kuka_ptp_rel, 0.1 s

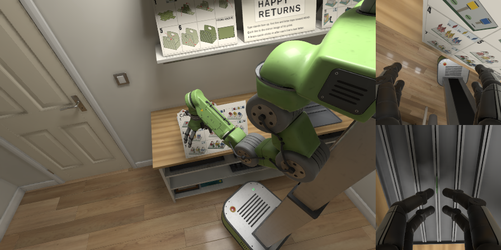R joints 65 19 25 50 142 116 -77, 291 -654 102, 0 1 -100, -89 46 0, 14, tips 18 -15 147, 18 15 147, -18 15 147, -18 -15 146. L joints 4 -43 84 68 56 -143 142, 404 219 219, 0 0 -100, 0 -100 0, 126, tips 18 74 147, 18 -74 147, -18 -74 147, -18 74 147. Torso joints 838. Base. Camera -68 560 932, 59 -36 -73, -60 -79 -10

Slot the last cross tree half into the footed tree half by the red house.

R: PTP_REL {A1 0.52, A2 0.61, A3 -0.42, A4 -0.55, A5 0.28, A6 -0.52, A7 -0.24}
R: GRIP(14.4)
